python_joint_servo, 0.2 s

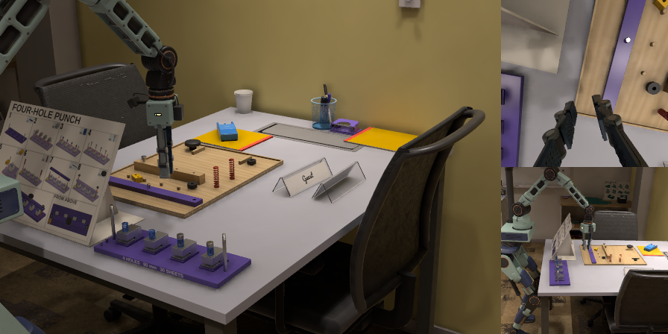R joints 19 36 10 101 -10 44 54, 520 -105 122, -2 -2 -100, 85 53 -2, 29. Torso joints 338. Base. Camera -712 -1403 762, 72 60 -34, 63 -78 -2
arm.servo_j([0.330, 0.637, 0.170, 1.758, -0.172, 0.774, 0.940])
arm.gripper.move(0.029)
torso.move(0.338)
base.move(0.000, 0.000, 0.000)

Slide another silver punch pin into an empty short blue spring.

arm.servo_j([0.232, 0.705, 0.181, 1.641, -0.177, 0.814, 0.986])
